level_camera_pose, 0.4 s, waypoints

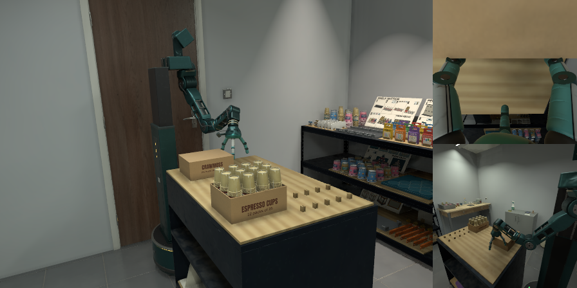R 79 439 1705, 0 100 0, 12 0 99, 148, tips 0 -84 152, 73 42 153, -73 42 153. Base. Camera 534, -1 22 98, 100 5 0
R520610676500600500512500599148t500500500i500500500m500500500 B500500500

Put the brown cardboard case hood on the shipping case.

R507610670500600500512500599148
